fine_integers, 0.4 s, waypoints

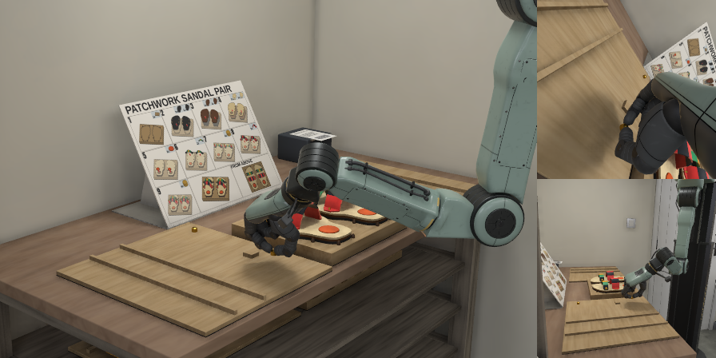R 527 -70 38, -15 -31 -94, 82 -58 6, 0, tips 22 41 129, 25 67 131, 8 52 80, -13 49 72. Base. Camera 491 1506 673, 3 -96 -29, -100 -3 1
52741,-7022,3773,25846,13223,-4089,0,2186,4129,12854,2462,6665,13071,822,5207,8034,-1336,4896,7192,0,0,0

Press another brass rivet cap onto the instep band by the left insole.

51020,-15087,6773,25905,13024,-4083,36,2385,5385,12301,2660,5520,12471,823,5313,7755,-1336,5049,6822,11,4,7
